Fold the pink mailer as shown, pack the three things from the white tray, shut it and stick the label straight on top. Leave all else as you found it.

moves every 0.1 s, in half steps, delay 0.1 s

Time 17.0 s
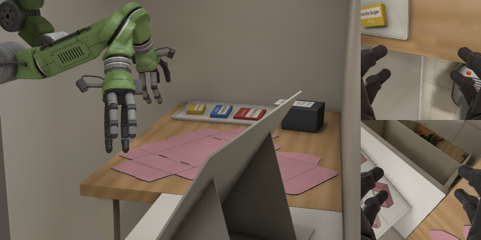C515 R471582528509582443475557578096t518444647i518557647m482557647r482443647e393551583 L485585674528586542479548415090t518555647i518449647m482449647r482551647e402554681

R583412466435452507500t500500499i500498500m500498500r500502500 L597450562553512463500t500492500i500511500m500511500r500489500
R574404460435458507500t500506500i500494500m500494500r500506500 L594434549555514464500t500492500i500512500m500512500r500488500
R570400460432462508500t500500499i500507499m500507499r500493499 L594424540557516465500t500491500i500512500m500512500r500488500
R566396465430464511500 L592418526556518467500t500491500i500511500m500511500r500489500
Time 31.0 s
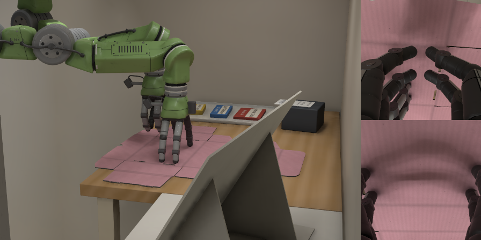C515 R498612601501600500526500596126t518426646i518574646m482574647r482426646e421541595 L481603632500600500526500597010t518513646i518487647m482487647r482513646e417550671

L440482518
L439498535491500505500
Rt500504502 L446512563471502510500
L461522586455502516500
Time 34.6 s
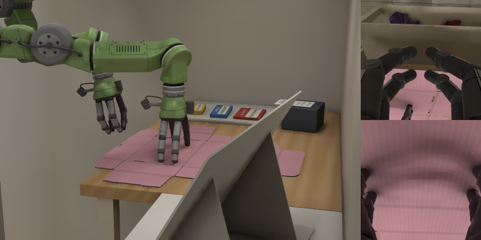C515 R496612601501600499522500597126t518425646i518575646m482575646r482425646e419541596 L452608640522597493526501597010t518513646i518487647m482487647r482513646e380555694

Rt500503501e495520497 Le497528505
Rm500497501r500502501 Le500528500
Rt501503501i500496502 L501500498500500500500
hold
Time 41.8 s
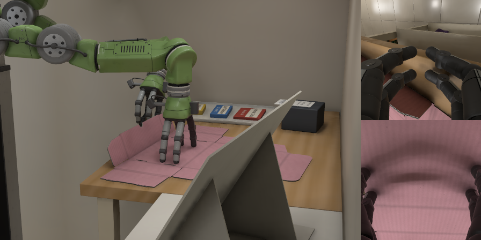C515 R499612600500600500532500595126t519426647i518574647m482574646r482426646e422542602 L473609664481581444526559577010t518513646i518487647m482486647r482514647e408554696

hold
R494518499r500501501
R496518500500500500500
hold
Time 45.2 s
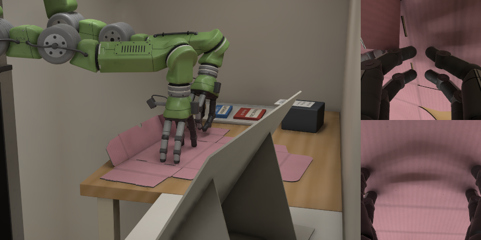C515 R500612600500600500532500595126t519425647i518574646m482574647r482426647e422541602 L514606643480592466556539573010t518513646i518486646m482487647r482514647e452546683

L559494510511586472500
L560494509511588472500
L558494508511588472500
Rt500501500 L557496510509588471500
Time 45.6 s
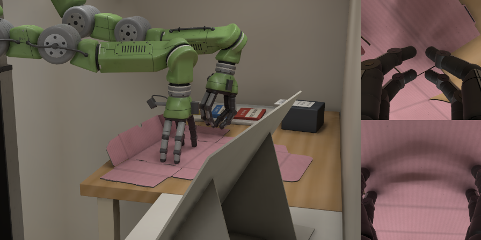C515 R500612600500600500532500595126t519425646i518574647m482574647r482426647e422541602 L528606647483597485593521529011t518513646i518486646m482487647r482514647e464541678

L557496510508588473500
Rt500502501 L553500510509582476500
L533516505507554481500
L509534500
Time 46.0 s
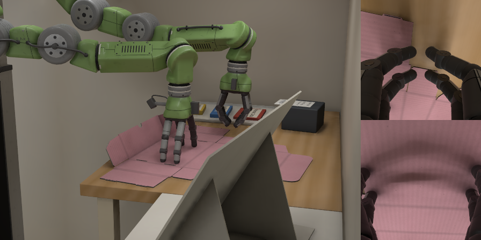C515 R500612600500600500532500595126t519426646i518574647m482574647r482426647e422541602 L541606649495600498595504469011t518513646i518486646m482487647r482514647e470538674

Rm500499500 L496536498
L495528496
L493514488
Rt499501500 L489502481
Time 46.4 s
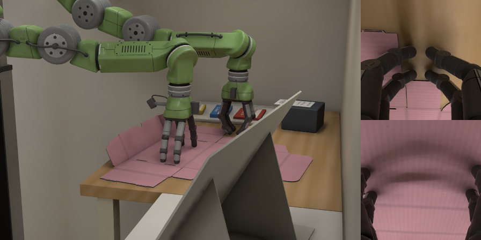C515 R500612600500600500532500595126t519426647i518574647m482574647r482426647e422541602 L542612649499600500592501460011t518513646i518486646m482487647r482514647e470540673

L487502481
L488500483
L490492489
L493482492
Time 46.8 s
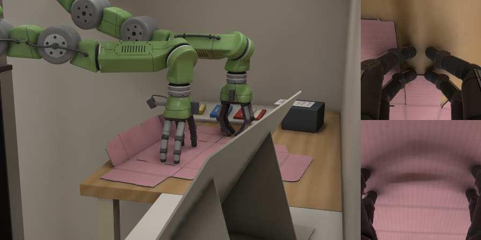C515 R500612600500600500532500595126t518426646i518574647m482574646r482426647e422541602 L541613646500600500592500460010t518513646i518486646m482487646r482513646e469541672

Rr500502501 L493472492
L492466489
Rt500501501m500501500 L491462487m500498501
Rt501501501 L489460481
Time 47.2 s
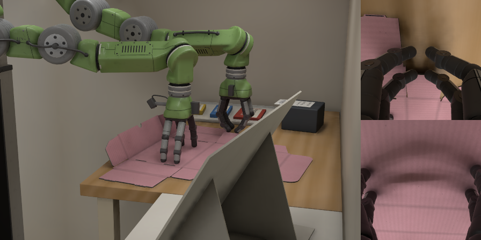C515 R500612600500600500532500595126t518426646i518573647m482573647r482425646e422541602 L540608645500600500592500460010t518513646i518486646m482488646r482513647e468541671

L486458478
Rt501501500i500500499 L484462473
L482468467m500500499
Ri500501500 L480472464
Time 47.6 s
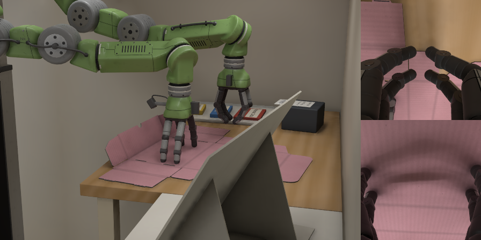C515 R500612600500600500532500595126t518427647i518573647m482574647r482426647e422541602 L538600640500600500592500460011t518513646i518486646m482486647r482513647e466539669

L479480461
L477488456
L477508456
L477524456
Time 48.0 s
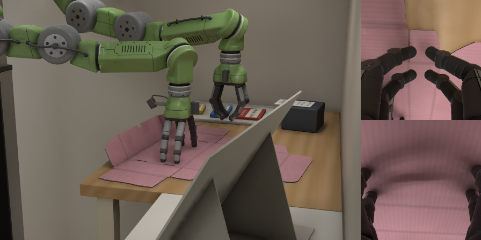C515 R500612600500600500532500595126t519427647i518574647m482574647r482426647e422541602 L534596631500600500592500460011t518513646i518486646m482486646r482513647e465537665

L478532458
L479532461
Rt500501501r500501500 L482532467
L486532473
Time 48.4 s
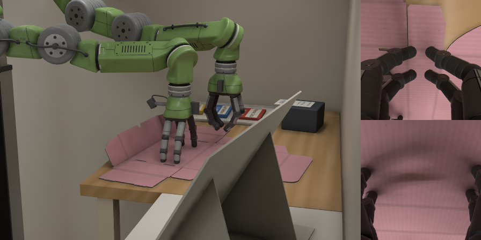C515 R500612600500600500532500595126t519427647i518574647m482574647r482426647e422541602 L530602622499600500592501460011t518513646i518486646m482486646r482513647e463538660

L489536481
L491534487
Rt500501500 L494522493
L496502498
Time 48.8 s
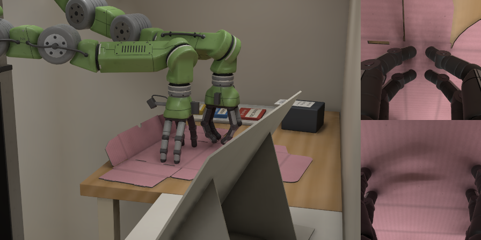C515 R500612600500600500532500595126t519427647i518574647m482574647r482426647e422541602 L528610617499600500592501460011t518513646i518486646m482486646r482513647e463538658

Rt499500500 L501476512
Ri500499499 L507454523
L514448536
Rt500500499 L517458543
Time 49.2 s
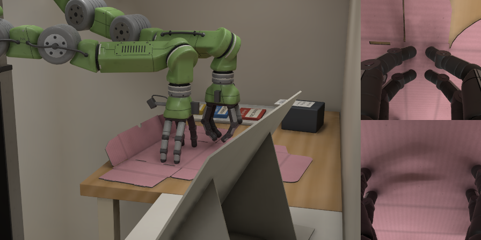C515 R500612600500600500532500595126t518427647i518574647m482574647r482426647e422541602 L529606619500600500592500460011t518513646i518486646m482486646r482514647e463538659

L521476554
Rt501500500 L524488558e514502527
Ri500500501 L514496540e511502519
Le508498506
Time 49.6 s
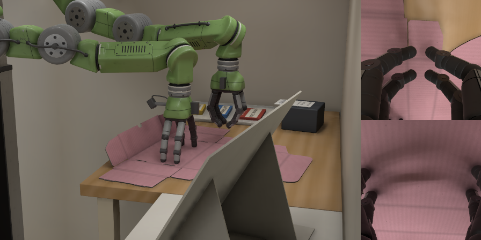C515 R500612600500600500532500595126t518426646i518574646m482574647r482426646e422542602 L534600630500600500592500460011t518513646i518486646m482486646r482514647e464539664

hold
hold
hold
Rr500501501
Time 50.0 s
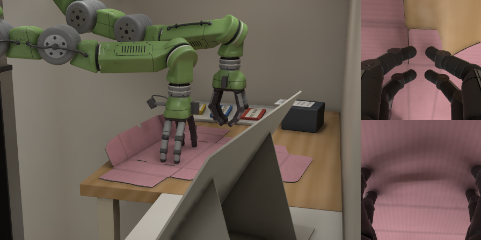C515 R500612600500600500532500595126t519426647i518574646m482574647r482426646e422542602 L534600631499600500592500460011t518513646i518486646m482486646r482514647e465539665

L496498503
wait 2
Rt500501500
hold
L500500504
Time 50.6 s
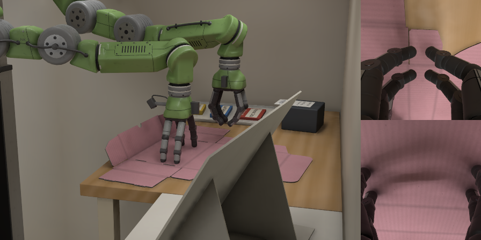C515 R500612600500600500532500595126t519426647i518574646m482574647r482426647e422542602 L534600632499600500592501460011t518513646i518486646m482486646r482514647e465539665

R497506501m500500499 L514508531
R497510501t500501501r500501500 L529518560
R497512501 L537524575500502500500
R497514501t500502501i500499501 L536528573500504500500
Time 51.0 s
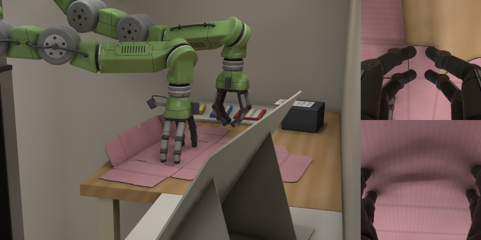C515 R500612600500600500532500595126t519426647i518574646m482574646r482426647e422542602 L538602640499600500592501460011t518513646i518486646m482486646r482514647e466539668

R496516500 L522534546
Rm500500501 L507540514
Rr500502501 L498536499
L496526494
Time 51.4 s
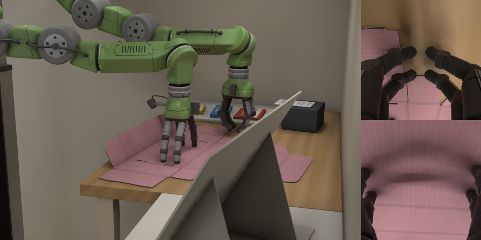C515 R500612600500600500532500595126t519426647i518574647m482574646r482425646e423542602 L542610648499600500591501459011t518513646i518486646m482486646r482514647e470539673

L492514485
Rt499502501r500502501 L489504477
L488502479
Ri500499500r500503501 L491502482
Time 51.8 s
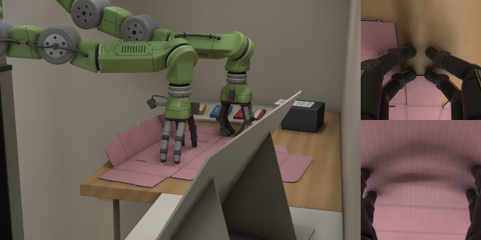C515 R500612600500600500532500595126t519426647i518574647m482574647r482425646e423542602 L541613645499600500591501459011t518513646i518486646m482486646r482513646e469540671

L492502485
Lm500500501
hold
hold
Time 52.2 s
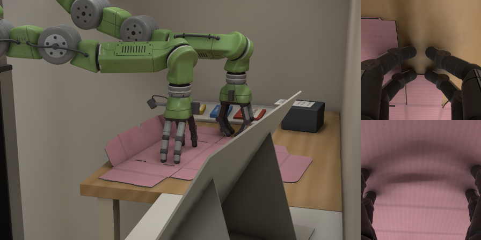C515 R500612600500600500532500595126t518425646i518573647m482573647r482425646e423542602 L541613645500600501591500459011t518513646i518486646m482487646r482514646e469540671

Rt500504501
Rr500504501
Rr500505502 L494496488r500499500
Rt500504502 L493486486m500498501
L493476483
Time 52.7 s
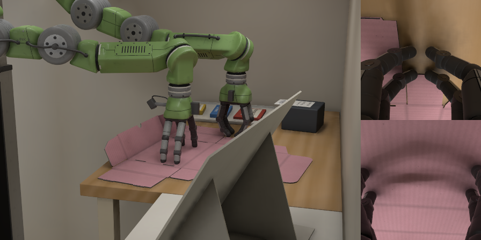C515 R500612600501600500532500595126t518425646i518574647m482574647r482425646e423542602 L540612644500600501591501459011t518513646i518486646m482488646r482514647e469540671

Rt500505502 L490470484m500497501
Rr500505502 L489466481
Rt499505502 L488462479
Rr500505502 L484464473m500495501
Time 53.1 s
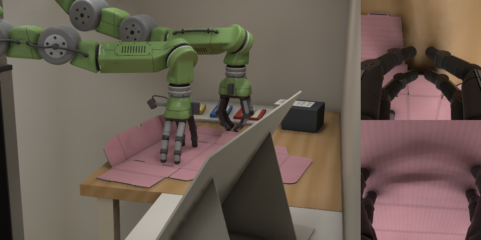C515 R500612600501600500532500595126t519425646i518574647m482574647r482425646e423542602 L540606643500600501591500459011t518513646i518486646m482489646r482513647e468540670

L482466467r500501500
L480470462m500495502
Rr500505502 L480476459
Ri500500501 L477482456m500495503
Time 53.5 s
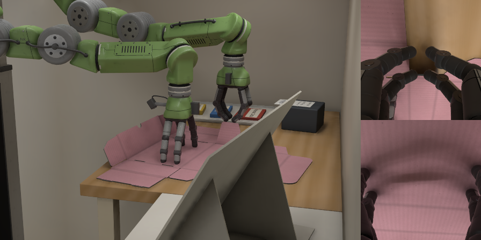C515 R500612600501600500533500595126t518425647i518574646m482574647r482426646e423542602 L537598637500600500591500459011t518513646i518486646m482488646r482512646e467537667

L476490453r500502501
L476506453
Ri500499500 L476526453
L477542456r500503501
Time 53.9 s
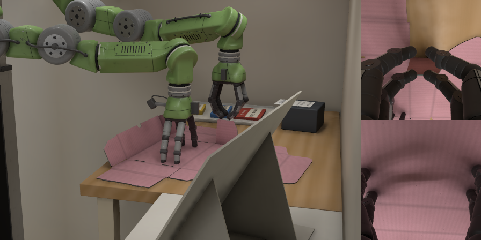C515 R500612600501600500532500595126t518426647i518575647m482575646r482426647e423542602 L533594628500600500591500459011t518513646i518486646m482487646r482512646e465535663

L477554460m500496503r500504501
Rt501504501 L481560469r500504501
L488536470r500501500
Rr500504501 L486536478m500501500r500499500
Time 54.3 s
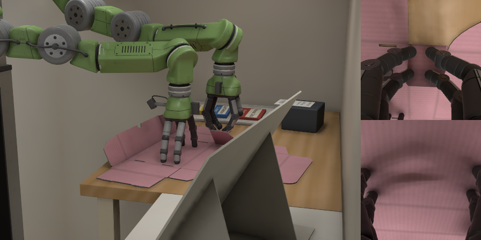C515 R500612600500600499532500595126t518426647i518575646m482575646r482427647e423542602 L529603619499600500591501459011t518513646i518486646m482483648r482514647e464536658

Ri500498501 L489536481m500502500
Rm500498501 L494528488m500502499
Rr500503502 Lm500503499
Ri500497501 L501492507
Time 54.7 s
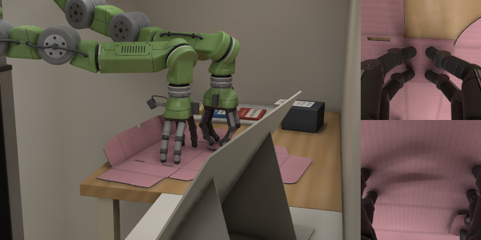C515 R500612600501600500532500595126t519426646i518575646m482575646r482427646e423542602 L527610615499600500591501459011t518513646i518486646m482484648r482514647e463537656

Rt500504502 L507468517m500503499
L515452529e502502519
L519452540e507500523
Rr500504501 L522468551e510498525
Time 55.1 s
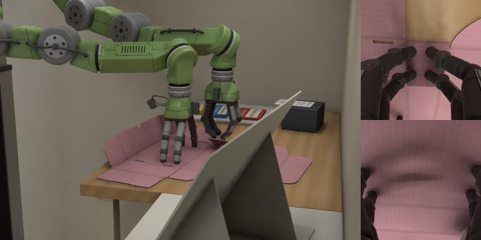C515 R500612600501600500532500595126t519426647i518574646m482574647r482426647e423542602 L529604618500600500591500459011t518513646i518486646m482487647r482513647e463538658

L528484558e513498528
L522496548e511500523
Le505498509
L500498504
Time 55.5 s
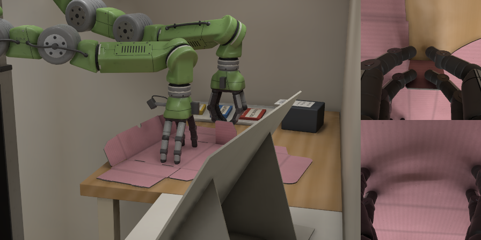C515 R500612600501600500532500595126t519425647i518574646m482574647r482426647e423542602 L533600629499600500591500459011t518513646i518486646m482487647r482513647e465538664

Rm500498500
L500500500
hold
R496514500t500505501i500495501m500495501r500505501 L499498502t500504500i500497500m500496500r500504500
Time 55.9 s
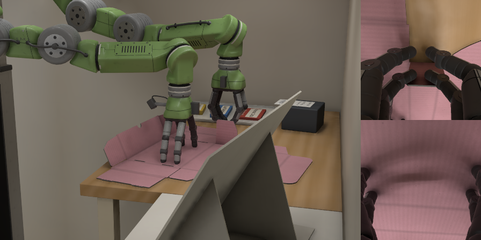C515 R500612600501600500532500595126t519425647i518574646m482574646r482426647e423542602 L534600629499600500591501459011t518513646i518486646m482487647r482513647e465538664

R494504499t500510500i500490500m500490500r500510500 L496490509t500509500i500491500m500490500r500509500
R491492496t500513500i500487500m500486500r500513500 L490480515500498500500t500514500i500486500m500485500r500514500
R490476493t500512500i500487500m500487500r500513500 L486476520500492500500t500517500i500483500m500483500r500517500
R489460490t500508500i500487500m500487500r500512500 L482474520500484500500t500518500i500482500m500482500r500519500
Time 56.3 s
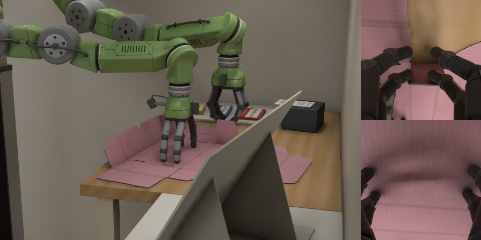C515 R499612600500600500532500595116t519434647i518566646m482566646r482434647e422541602 L533598631499600500591501459026t518522646i518479646m482479647r482521647e464539665

R489452490t500506500i500487500m500487500r500512500 L480478515500476500500t500518500i500481500m500481500r500519500
R487454490t500505500i500487500m500487500r500512500 L478484509500470500500t500518500i500481500m500481500r500519500
R486458487t500505500i500487500m500487500r500512500 L480488506501466503500t500518500i500481500m500481500r500519500
R486462487503502499500t500507500i500487500m500487500r500512500 L482490505501464503500t500518500i500481500m500481500r500519500
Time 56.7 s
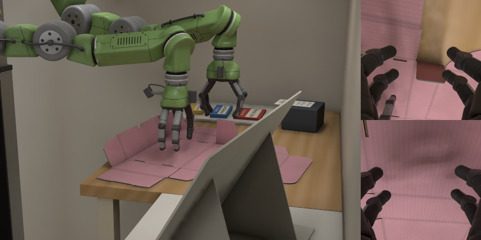C515 R497603598500600500532500595091t519444647i518551646m482550646r482449647e420539601 L530593634500600500597500475071t518544647i518457646m482457647r482543647e460541667

R483466485505502498500t500509500i500487500m500487500r500512500 L483490503500462500500t500513500i500484500m500484499r500516499
R477470483505502498500t500510500i500488500m500488500r500512500 L481490502500460500500t500511500
R472474480508504497500t500510500i500488500m500488500r500512500 L479488501500460500500i500495500
R468476478510504498500t500509500i500488500m500488500r500512500 L479490501500460500500t500503500m500498500r500502500
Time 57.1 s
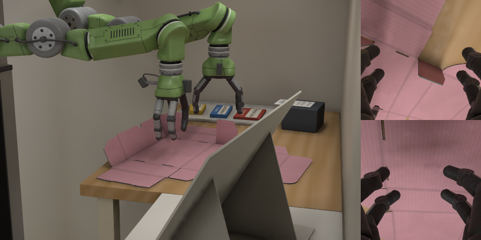C515 R494596594502600503533497594066t519453647i518536646m482535646r482463647e416537599 L526591635500600500600500503110t518563647i518437647m482437647r482563647e458541668

R465480477511504496500t500511500i500488500m500489500r500512500 L479492501500460500500t500499500
R463482476511504496500t500512500i500488500m500489500r500512500 L482492500499460502500
R463484476512506497500t500512500i500488500m500489500r500512500 L482492500499460502500
R464484474513506495500t500513500i500495500m500496500r500507500e472506484 L480492499502462501500
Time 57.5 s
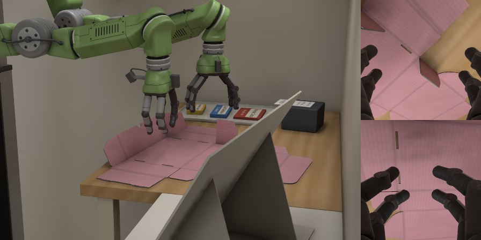C515 R487591589505599510536489593039t519467647i518522647m482522646r482477647e408537596 L523589634500600499595500532114t518565647i518435647m482435646r482565647e454540669

R466484475512506494500t500513500i500495500m500496500r500505500e471514486 L479492497502464501500e489500499
R463484476511504496500t500513500m500497500r500504500e475516488 L478494494500464500500
R462484477512504497500t500508497i500485495m500485495r500515495e477516489 L477494492500464500500
R462486482512502497500t500502500i500499500m500498500r500502500e477516489 L476494491500466500500
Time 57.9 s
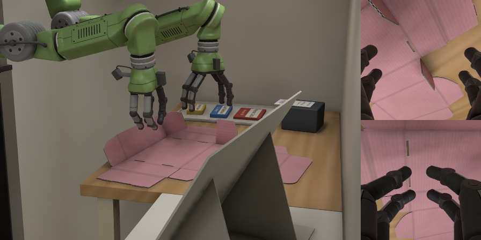C515 R480588584509598518539479590016t519483647i518514647m482515646r482485647e401539594 L519588634500600500582500557114t518565647i518435647m482435647r482565647e452540669

R460490486511500496500t500505498i500495498m500495498r500505498e477516493 L474498485499468502500
R459494489511496496500t500501501i500506502m500506502r500494502e476516495 L470500479499472502500
R457498493511494496500m500504502e475518497 L467502471500476500500e494496495
R457500497510492498500 L465504466500478500500e484500488
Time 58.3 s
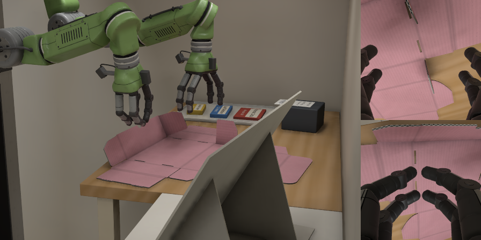C515 R472586580512596527539471587004t519488645i518509645m482509645r482491645e395543592 L514588630500600499566501575114t518565647i518435647m482435647r482565647e448539669

R455502501510492498500 L464504463500480500500e485502486
R454504503510490498500 L466504464500480500500
R453506502510490498500 L467508467500482500500
R454504503510490498500 L469512468500484500500
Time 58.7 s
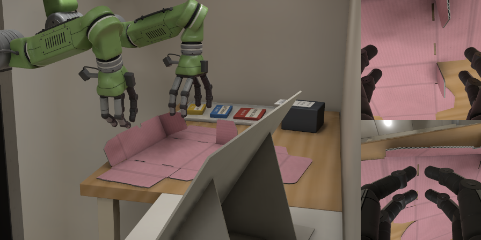C515 R463586580513593534533463587009t519487646i518513646m482513647r482487646e388544593 L507589622500600500553500585114t518565647i518435647m482435647r482565647e444539666

R454504504510488498500 L473518474500486500500
R454504503511488496500 L479526479498490499500
R456506504511490496500 L485536486498494499500
R461510503510490498500 L487542490
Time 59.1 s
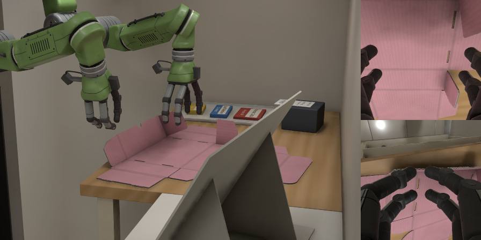C515 R454587580512590542525456586009t519487646i518513646m482513647r482487646e381545594 L502593616500600500544500590114t518565647i518435647m482435647r482565647e441541664

R467514504507492499500 L492548494
R472520502507494499500 L493548497
R479526503504494500500 L495540497
R486532502504496500500 L495532497
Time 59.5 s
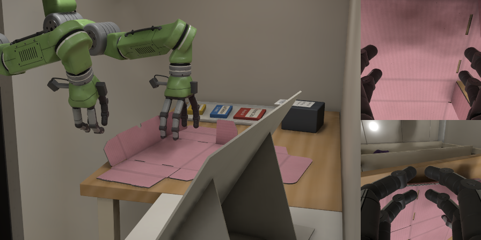C515 R447590581511587548519451585009t519487646i518513646m482513647r482487646e378547596 L500603614500600500543500590114t518565647i518435647m482435647r482565647e440545664

R493538501 L496532498
R497542501 L497534501
R499542502500500500500 L499530502
R499540502 L499526502
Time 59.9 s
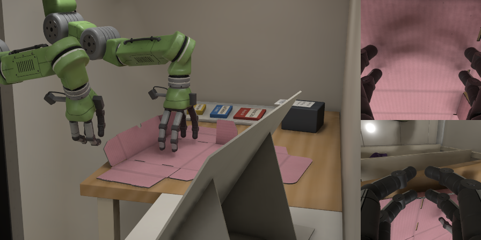C515 R445598581510586550517449584009t519487646i518513646m482513647r482487646e377551596 L499610613500600500543500590114t518565647i518435647m482435647r482565647e440548663

R499536502501500498500e501532498 L498526504e500504500
R500528500 L498534504
hold
R504504500 L497534505
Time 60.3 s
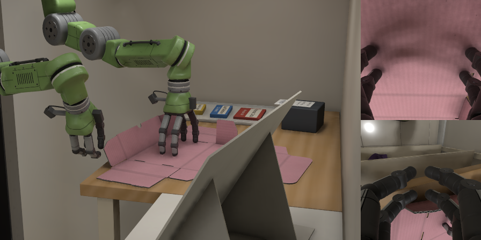C515 R444606581511585551517448584009t519487646i518513646m482513647r482487646e377557595 L499612613501600499543500590115t519566646i518435646m482435647r482566646e440548663

Lr500498500
R504502500 Lt499498500
R504504500 Lr500498501
R508514497502502501500 L497530505t499498501i500501501
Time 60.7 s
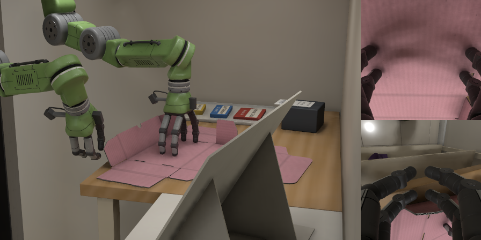C515 R444606581511585551517448584009t519487646i518513646m482513647r482487646e377557596 L500612613501600499544500590115t519566646i518434646m482435646r482566646e441548663

R516522490504506500500 L496526505
R532518475510514498500 Lr500498501
R547510467515522496500
R557504469511530496500 Le499518502
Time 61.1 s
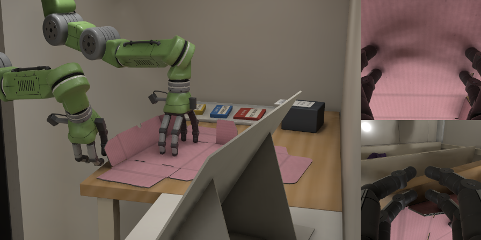C515 R448609579514583554521445581009t519487646i518513646m482513647r482487646e380559593 L500612613501600499543500590115t519566646i518434646m482435646r482566646e440548663

R563500475503532499500 L498526504r500497501
R570498487498522499500 Li500502502
R577500497 Lt498497501
R583502506
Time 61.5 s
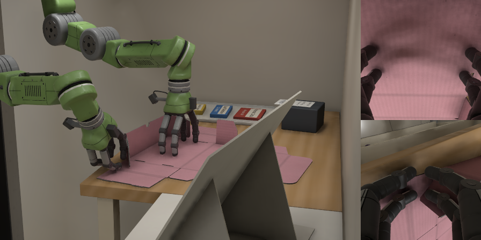C515 R461610574525580554534441573009t519487646i518513646m482513647r482487646e386560588 L500612613501600499543500590115t519566646i518434646m482435646r482566646e441549663

R584500515
R567500532
R546500548m500500499
R528500562 Li500503501
